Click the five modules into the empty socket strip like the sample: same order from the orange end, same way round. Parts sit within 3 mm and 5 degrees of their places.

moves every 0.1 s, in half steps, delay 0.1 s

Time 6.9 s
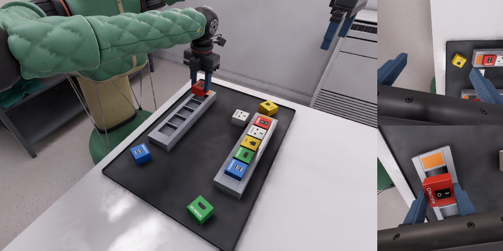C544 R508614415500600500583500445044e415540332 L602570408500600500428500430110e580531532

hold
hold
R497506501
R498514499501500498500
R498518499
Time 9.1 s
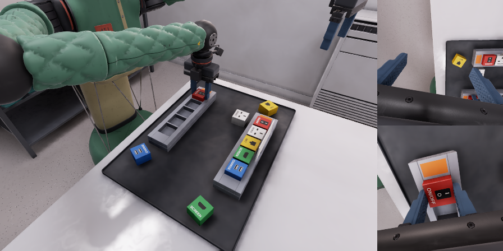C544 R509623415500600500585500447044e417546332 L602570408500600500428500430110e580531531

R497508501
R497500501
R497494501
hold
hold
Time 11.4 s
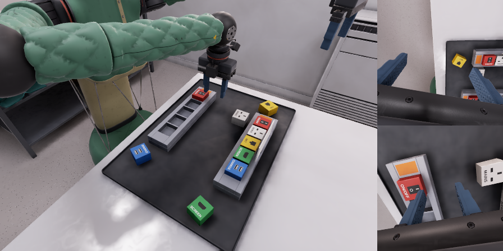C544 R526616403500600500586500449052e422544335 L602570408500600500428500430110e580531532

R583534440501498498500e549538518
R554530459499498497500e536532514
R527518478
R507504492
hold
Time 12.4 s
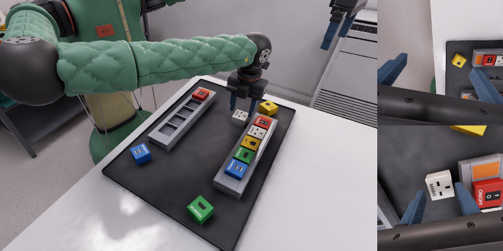C544 R542623391500600500587500450052e428550337 L602570408500600500428500430110e580531532

R498514499500498500500
R498520499
R498520499
R498514499
R497508501
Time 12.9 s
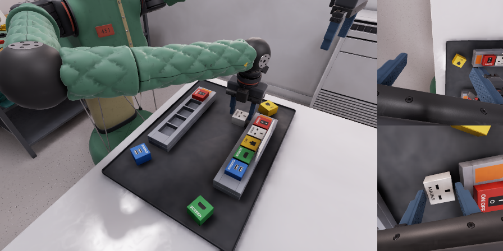C544 R542627391500600500587500451052e429553337 L602570408500600500428500430110e580531532

hold
hold
hold
R498498499500500500460
R498498499500500500460
R497498501500500500460
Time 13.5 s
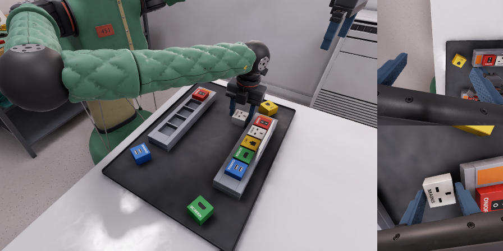C544 R542628391500600500587500451052e429553337 L602570408500600500428500430110e580531532

R497496501500500500460
R497496501500500500490
R498496499500500500490
R498496499500500500490
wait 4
R490490503
R481478506
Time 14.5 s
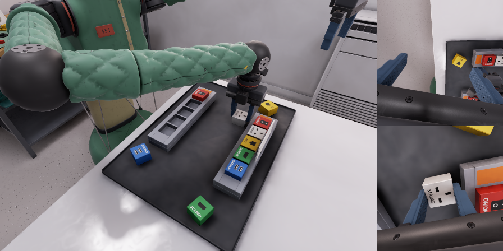C544 R542628391499600500587501451044e429553337 L602570408500600500428500430110e580531532

R459454512501502498500e479478492
R434434522
R414426529500502500500
R400432533499504502500
R397456534e445476481
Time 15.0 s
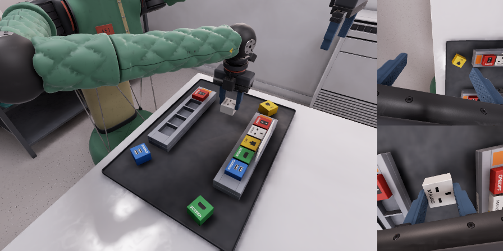C544 R529616395501600500586499449044e420545333 L602570408500600500428500430110e580531532

R399480534500502500500e447486482
R410500530500502500500e455502483
R422510526e463512484
R446512518502502501500e478514490
R470510510
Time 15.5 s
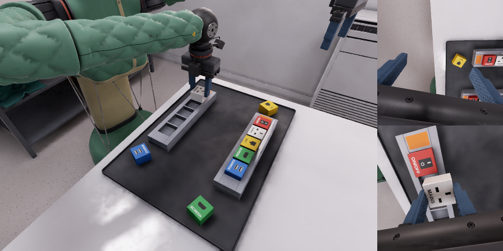C544 R504612404501600499585499447044e404541328 L602570408500600500428500430110e580531532

hold
hold
hold
hold
R496506500
R496514500499500502500
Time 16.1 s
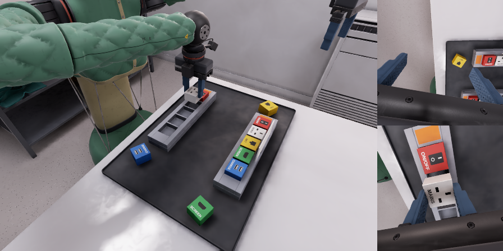C544 R502614404501600500585500447044e403542328 L602570408500600500428500430110e580531532

R498518499
R498516499
R497516501
R497514501
R497510501
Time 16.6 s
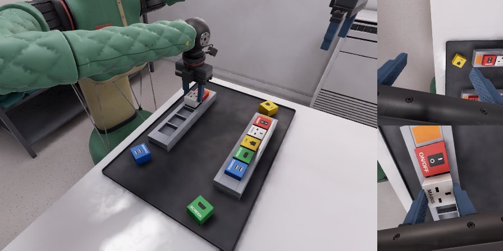C544 R502619404499600500585500447044e405545327 L602570408500600500428500430110e580531532

R498508499
R497504501
hold
hold
R497508501
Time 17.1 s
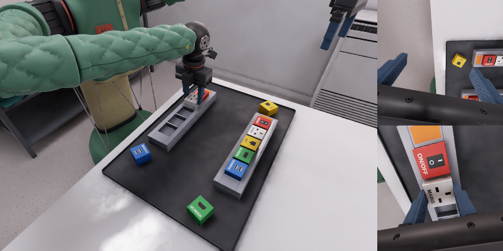C544 R502621404500600500585500447044e405545327 L602570408500600500428500430110e580531532

R497516501
R497522501
R497524501
R497528501e507518498
R497526501
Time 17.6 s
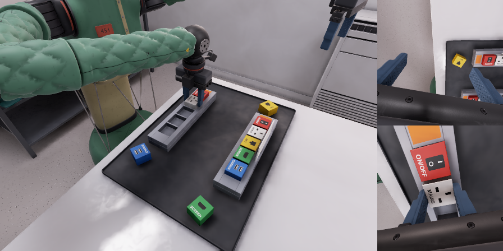C544 R502623404500600500585500447044e405547327 L602570408500600500428500430110e580531532

R497528501
R497526501
R497518501
R497508501
R497500501
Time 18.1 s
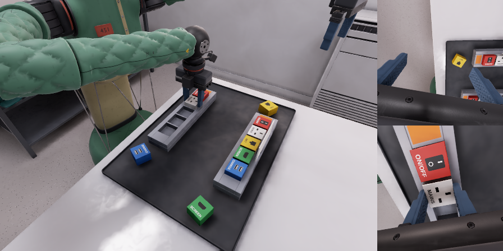C544 R502623404500600500585500447044e405547327 L602571408500600500428500430110e580531531

R497494501
R497492501
hold
hold
hold
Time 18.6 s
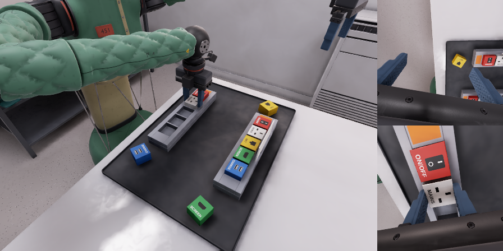C544 R502623404500600500585500447044e405547327 L602570408500600500428500430110e580531532

R497494501500500500522
R497496501
hold
hold
hold
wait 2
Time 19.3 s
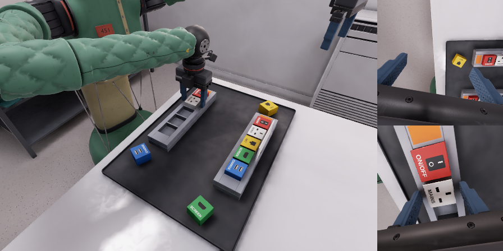C544 R502623404500600500585500447066e405546327 L602570408500600500428500430110e580531532

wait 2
R498490499
R498482499
R506466500500502500500
R519458501500504500500
R549464501500510500500e540486518
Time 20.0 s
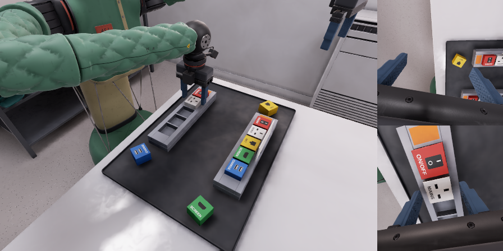C544 R504617404499600500584500446066e406544328 L602570408500600500428500430110e580531532

R579480500500516500500e567492527
R607492500500522500500
R622496499499526497500
R629498500499528497500
R631498498499528497500e602514554
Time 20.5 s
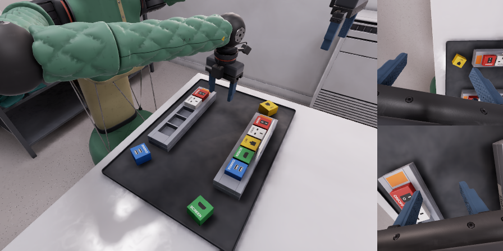C544 R532615404499600500571500430066e427543337 L603570408500600500428500430110e580531532

R629504500501528498500e603514561
R626510501501526498500
R613524500499524497500
R599534499499520497500
R563528498499514497500
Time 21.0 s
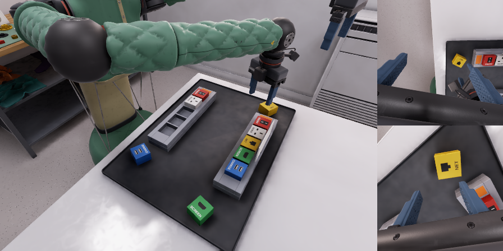C544 R564620404499600500554501416066e450548352 L602570408500600500428500430110e580531532

R530516499499508497500
R509502499
hold
R498498499
hold
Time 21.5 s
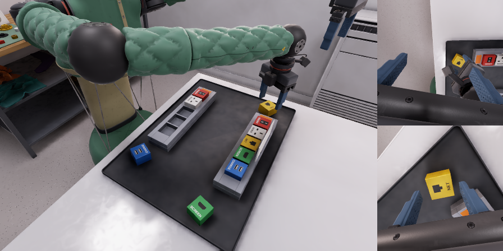C544 R568622404500600500551500414066e453550354 L602570408500600500428500430110e580531532

hold
hold
R498504499
R498514499
R498520499e512522507
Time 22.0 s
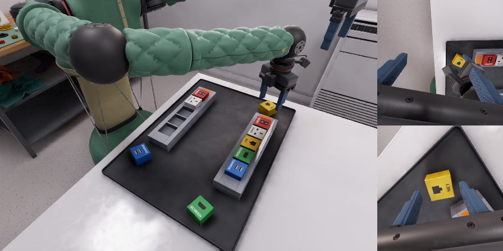C544 R569624404500600500551500414066e453551354 L602570408500600500428500430110e580531532

R497518501e511520506
R497514501e511520506
R496508500e511518506
Re509516505
hold
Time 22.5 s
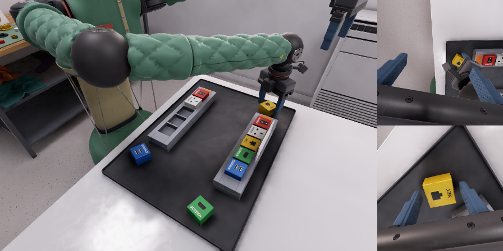C544 R569628404500600500551500414066e453552354 L602570408500600500428500430110e580531532

hold
R498498499
hold
hold
R497496501502500501460
R497496501502500501460
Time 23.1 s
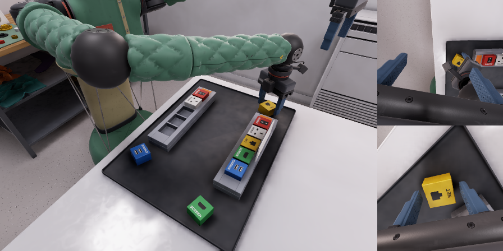C544 R569628404500600500551500414066e453553354 L602570408500600500428500430110e580531532

R498496499500500500460
R498496499498500499460
R497496501500500500490
R497496501501500498490
R498496499501500498490
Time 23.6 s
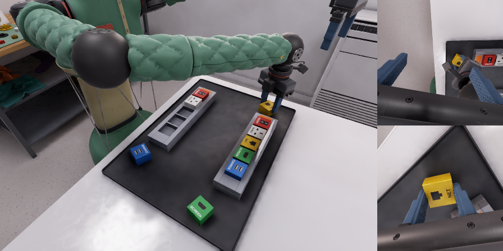C544 R569628404500600500551500414044e453553354 L602570408500600500428500430110e580531532

hold
hold
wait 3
R496490500
R494480500500504500500
R482456497500516500500e497480501
